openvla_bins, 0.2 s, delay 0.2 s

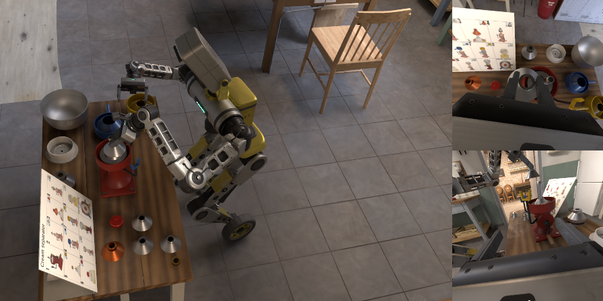R -434 -236 2029, 9 81 -59, -98 -2 -18, 110. L -432 -38 1680, -73 45 52, 0 -76 65, 33. Base. Camera 1643, 9 -65 -76

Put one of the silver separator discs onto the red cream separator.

128 128 128 128 128 128 255 127 126 129 128 128 128 59 128 128 128
